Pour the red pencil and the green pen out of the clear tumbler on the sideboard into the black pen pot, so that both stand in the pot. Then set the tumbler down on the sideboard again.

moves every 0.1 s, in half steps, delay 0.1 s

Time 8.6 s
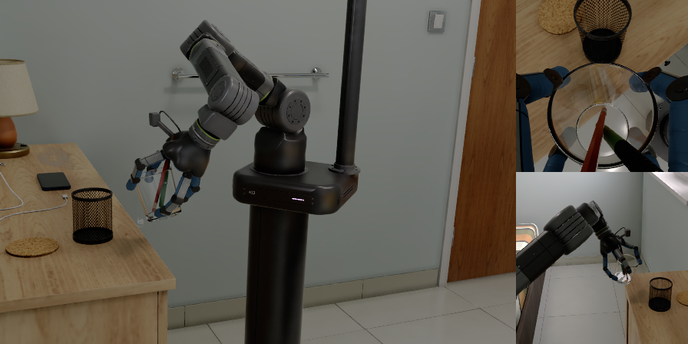C515 R455598568444582515574540553092t500446647i547502646m502554647r447498647e473532647

R487502494487508463500
R491496494488506467500
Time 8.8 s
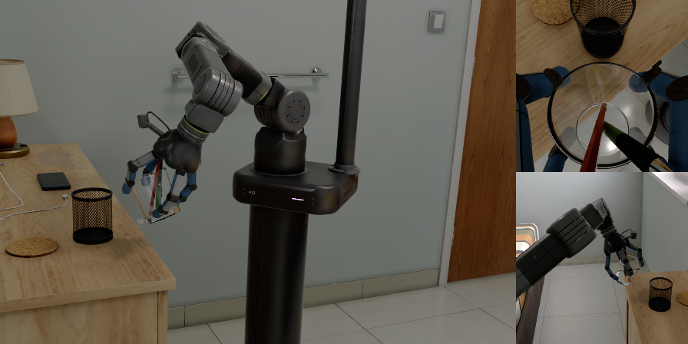C515 R454599568455588513580534550092t500446647i547502646m502554647r447498647e470533650

R494490492488502474500
R497488492489502481500
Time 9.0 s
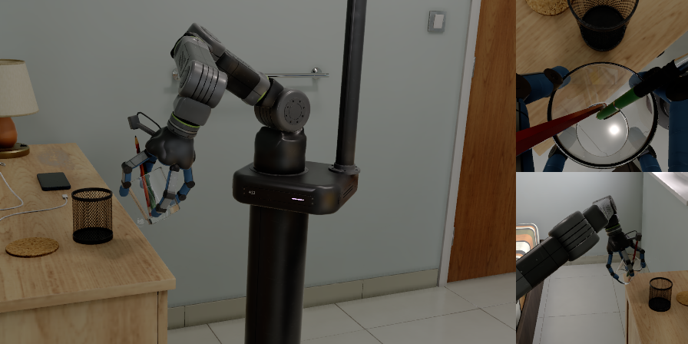C515 R453599567463592511583528548092t500446647i547502646m502554647r447498647e468533651

R498490494492502484500
R499490496493502486500
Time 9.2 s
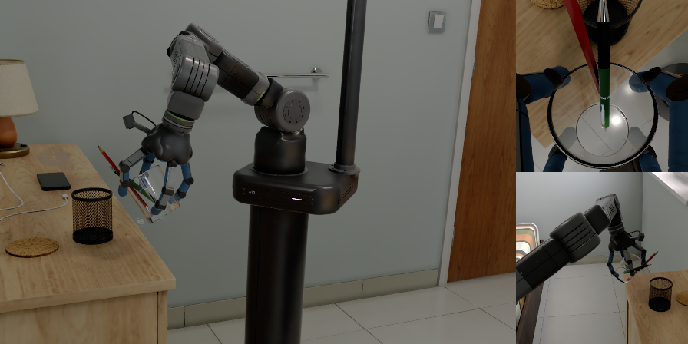C515 R453598566468594508585525546092t500446647i547502646m502554647r447498647e467533652

R498492497493502486500
R497490495491502487500
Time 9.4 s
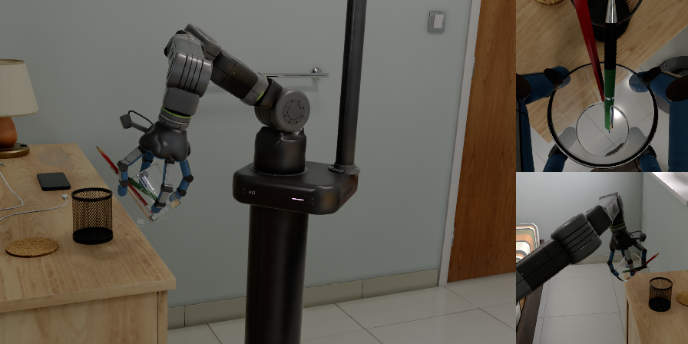C515 R453597566472596506586522546092t500446647i547502646m502554647r447498647e466534653

R497490495491502487500
R497490495492502488500
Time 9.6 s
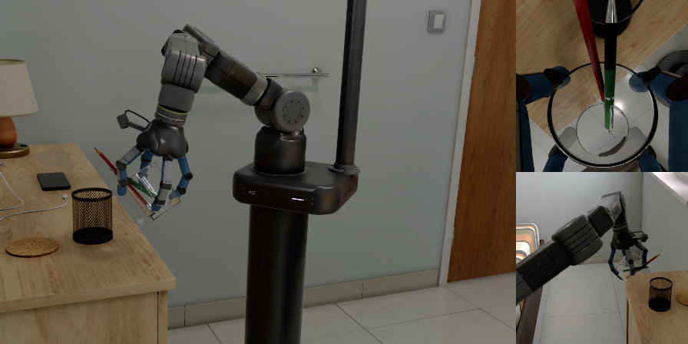C515 R453597565476597504587520544092t500446647i547502646m502554647r447498647e465534655

R499492496492502488500
R497492495491502487500
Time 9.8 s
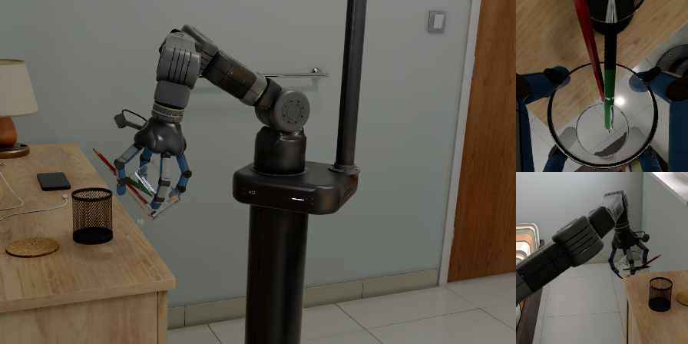C515 R453596565479598502588518543092t500446647i547502646m502554647r447498647e464534655

R497492495491502487500
R495492496491502487500
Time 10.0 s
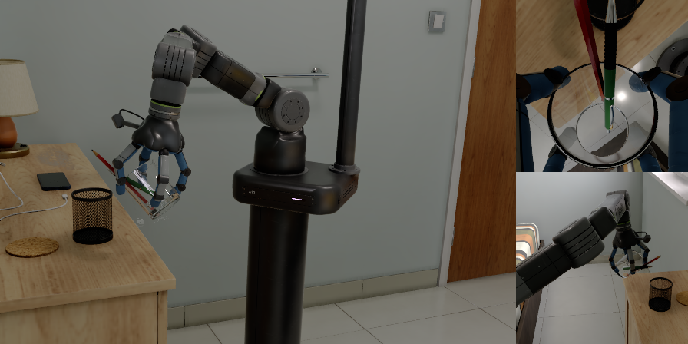C515 R453595564483599499589515542092t500446647i547502646m502554647r447498647e463535657

R498490497491502487500
R496492498491502487500
